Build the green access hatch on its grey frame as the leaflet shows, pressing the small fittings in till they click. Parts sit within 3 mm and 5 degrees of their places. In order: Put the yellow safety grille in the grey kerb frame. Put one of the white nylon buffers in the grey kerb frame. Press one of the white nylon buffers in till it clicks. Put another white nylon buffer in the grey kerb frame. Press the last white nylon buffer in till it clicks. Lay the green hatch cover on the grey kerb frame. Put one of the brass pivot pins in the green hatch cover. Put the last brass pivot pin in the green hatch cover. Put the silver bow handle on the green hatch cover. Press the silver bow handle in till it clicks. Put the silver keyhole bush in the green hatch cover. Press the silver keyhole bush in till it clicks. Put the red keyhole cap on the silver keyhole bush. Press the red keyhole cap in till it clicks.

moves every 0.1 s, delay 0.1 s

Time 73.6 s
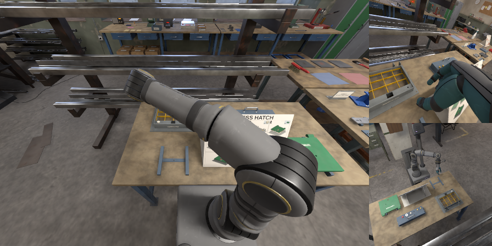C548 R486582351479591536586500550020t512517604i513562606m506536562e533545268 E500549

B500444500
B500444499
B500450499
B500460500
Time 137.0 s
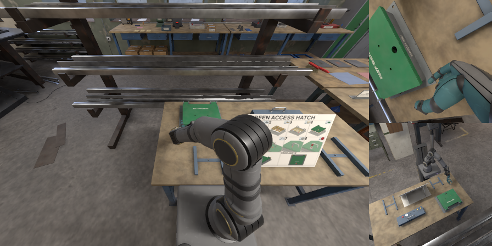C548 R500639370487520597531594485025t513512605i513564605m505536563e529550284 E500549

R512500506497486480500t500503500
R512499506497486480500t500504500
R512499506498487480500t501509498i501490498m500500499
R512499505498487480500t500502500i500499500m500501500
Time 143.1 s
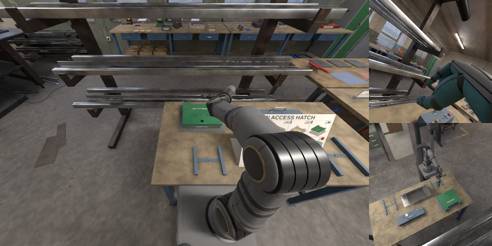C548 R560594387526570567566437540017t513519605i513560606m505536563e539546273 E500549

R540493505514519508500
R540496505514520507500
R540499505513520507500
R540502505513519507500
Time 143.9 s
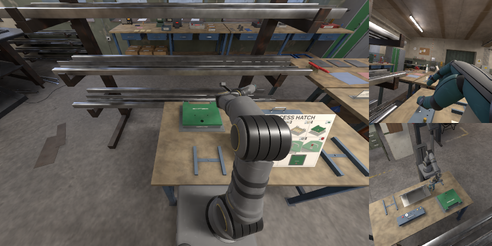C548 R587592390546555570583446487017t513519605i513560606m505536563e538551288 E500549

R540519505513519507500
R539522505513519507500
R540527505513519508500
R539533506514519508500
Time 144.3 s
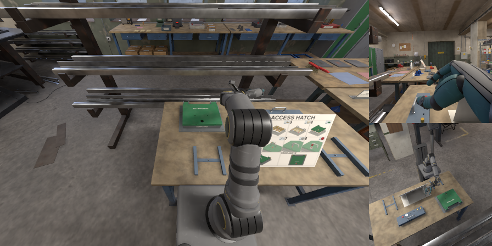C548 R600598391556548567582458461017t513519605i513560606m505536563e538557299 E500549

R539542506514519508500
R538549506513519507500
R535557505512517507500
R530562504510514506500
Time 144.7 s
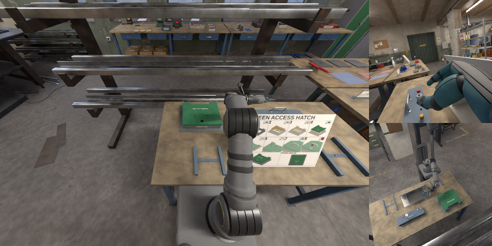C548 R614610393567544560574473438017t513519605i513560606m505536563e542568311 E500549

R523567503508511505500
R517568502506508503500
R511561501504505502500
R507549500e503535512
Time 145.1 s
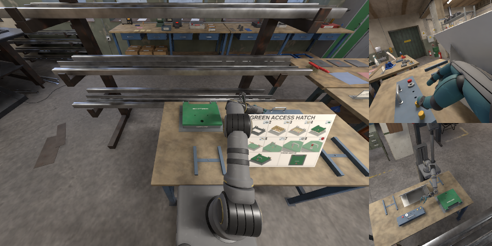C548 R622632394573542555565484426017t513519605i513560606m505536563e548584321 E500549

R503530499501501501500
R501515500
hold
R500501500
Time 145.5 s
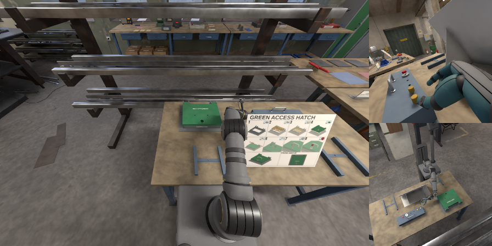C548 R624644394573542554563486424017t513519605i513560606m505536563e549593324 E500549

hold
hold
hold
R504502502
R509505506
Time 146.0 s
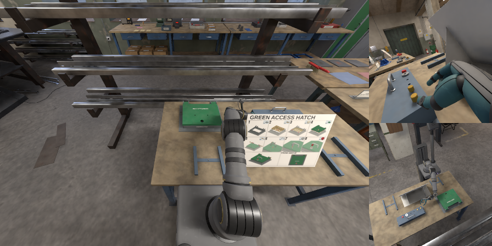C548 R624645394573542554563486424017t513519605i513560606m505536563e549593324 E500549

R515510510
R519512512
R519512512
R516510510500500500500
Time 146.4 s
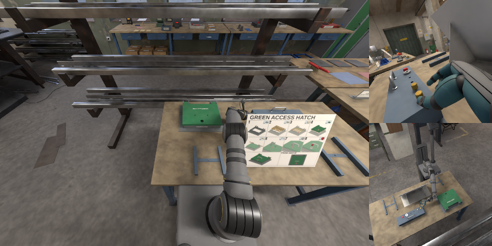C548 R629648398573542553563486424017t513519605i513560606m505536563e552600325 E500549

R511507507
R508504504
hold
hold
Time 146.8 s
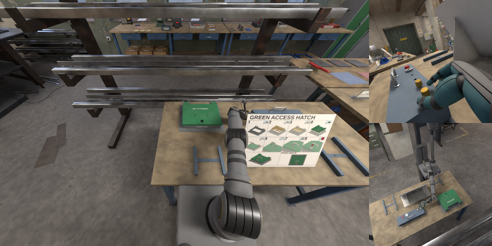C548 R633650400574542553563486424017t513519605i513560606m505536563e556609325 E500549

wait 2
Rt500503500i500496500
Rt500506500i500494500
Ri500494500
R500500500t499505500i500494500
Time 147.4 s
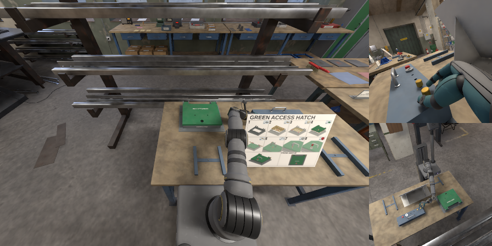C548 R633650400573542553563486424011t513522605i513556606m505536563e556610325 E500549

Rt499505500i500494500
Rt500505500i501494500
Rt500501499i500497499
Rt500506498i501493498m500500499
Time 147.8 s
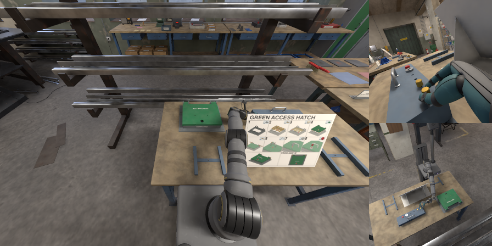C548 R633650400573542553563486424006t513526605i513552606m505536563e556610325 E500549

Rt501510496i502489496m500500497
Rt501514496i502488496
Rt501513496m500500497
Ri502488495m500500497
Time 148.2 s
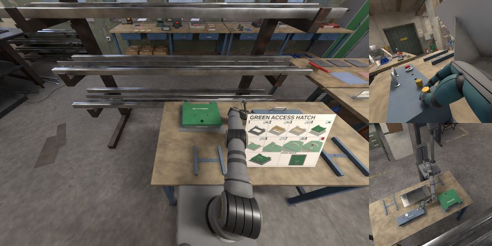C548 R633651400573542553563486424004t513527604i513550606m505536560e556610325 E500549

hold
Rm500500497
hold
hold
R500497500i501488496m500500497
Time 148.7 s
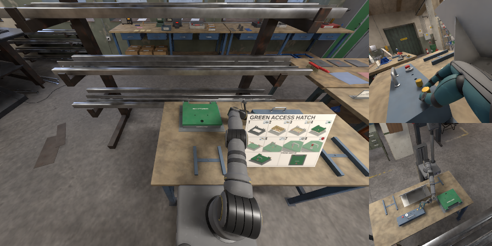C548 R633651400573542553563486424004t513527604i514550605m505537557e556610325 E500549

R501494500
R500490500
R500486500
R500480500i502488496m500501499
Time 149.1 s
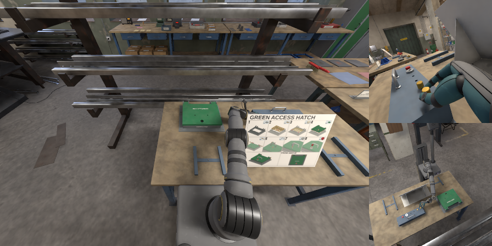C548 R633649400573542553563486424004t513527604i513550605m505537554e556609325 E500549

R500474499
R500470499
R498468499
R485470500498496496500
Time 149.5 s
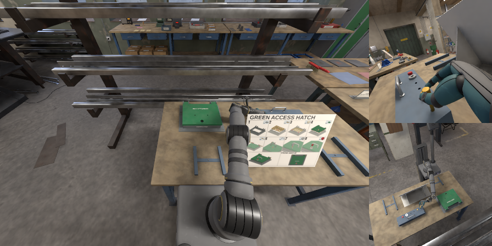C548 R633640400573542553563486424005t513527604i513550605m505538553e556603325 E500549

R471473499496491492500
R455480498494487489500
R447487496494485487500
R443494496493483486500e457471491
